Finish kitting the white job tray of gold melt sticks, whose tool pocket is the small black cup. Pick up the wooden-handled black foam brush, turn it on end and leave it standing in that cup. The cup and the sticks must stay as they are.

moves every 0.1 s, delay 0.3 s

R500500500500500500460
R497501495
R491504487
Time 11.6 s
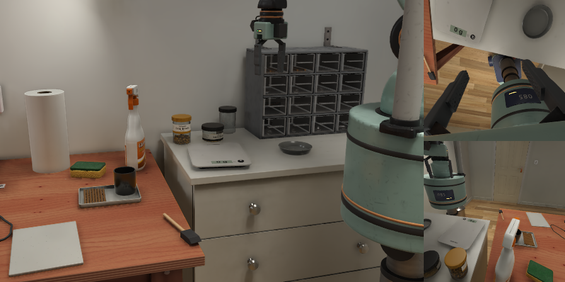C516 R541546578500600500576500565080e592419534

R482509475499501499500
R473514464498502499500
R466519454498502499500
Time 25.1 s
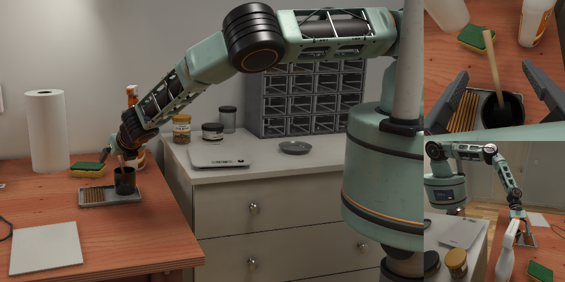C516 R433605569459559570586499551080e521515483

R512475476e508465484
R517463469e510439491
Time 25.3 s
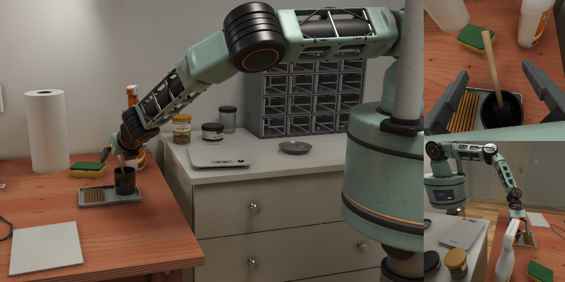C516 R433605569459559570586499551080e522515482

R519454466e514432489
R519448466e517431490
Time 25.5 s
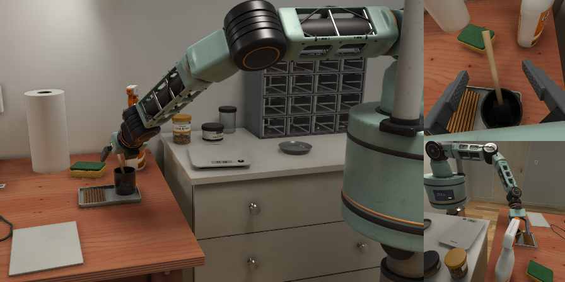C516 R434603568459559570586499551080e522514481

R517450469e518439492
R514457477e516449497
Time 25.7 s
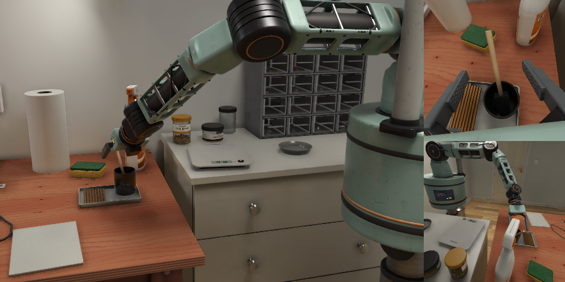C516 R437599563459559570586499551080e524507478

R510468485e512462501
R506480491e508476502
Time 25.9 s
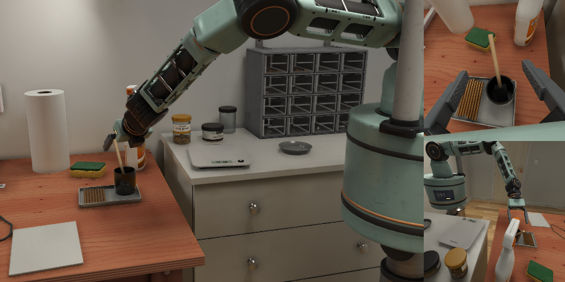C516 R440591558459559570586499551080e526496476

Re504488502
hold
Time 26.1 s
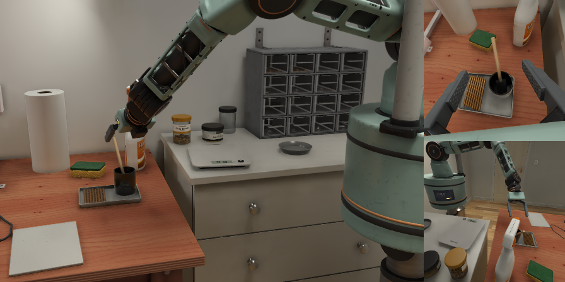C516 R442584554459559570586499551080e529487475

hold
hold
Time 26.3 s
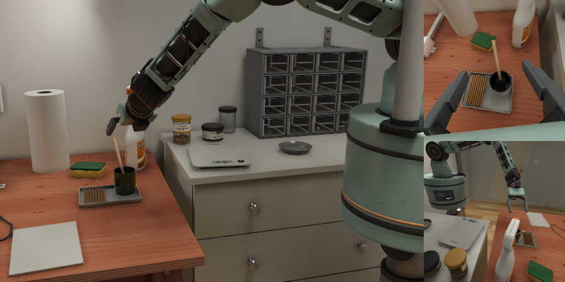C516 R443580552459559570586499551080e530482475

hold
R500500500
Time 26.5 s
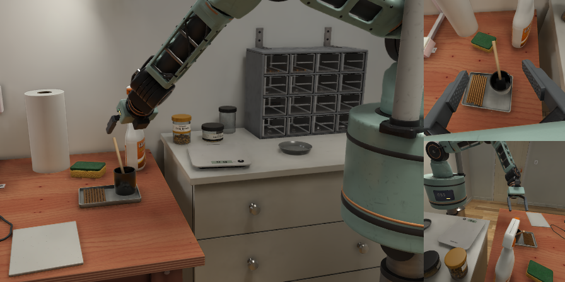C516 R443579552459559570586499551080e531481476

hold
hold
hold
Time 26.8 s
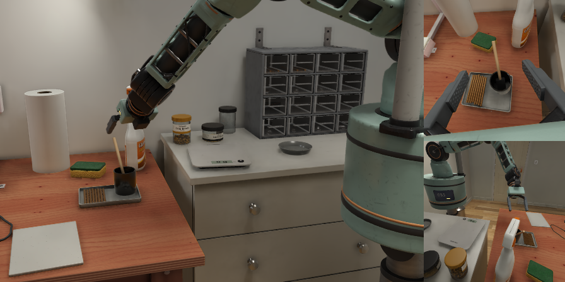C516 R444579552459559570586499551080e531481476

R501499499
hold
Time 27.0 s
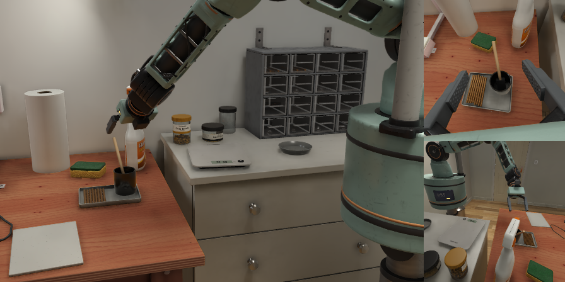C516 R443579552459559570586499551080e531481476

R500500501
R500499502
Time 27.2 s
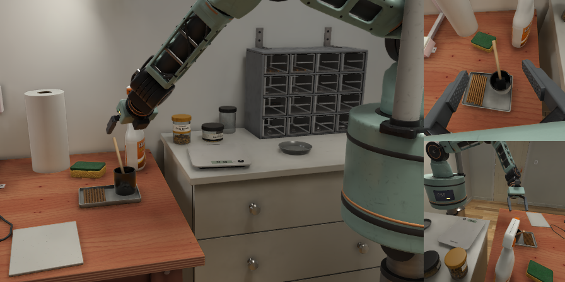C516 R444579551459559570586499551080e531481476

hold
hold
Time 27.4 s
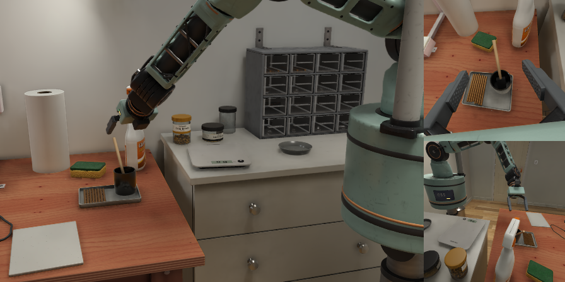C516 R444579551459559569586499551080e531481475

hold
R501500498
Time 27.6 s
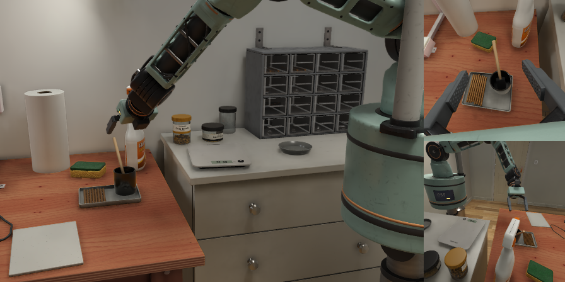C516 R444579551459559570586499551080e531481476

hold
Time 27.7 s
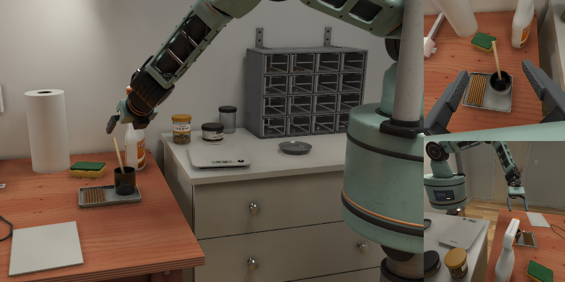C516 R443579552459559570586499551080e531481476

hold
hold
hold
R500499500
done
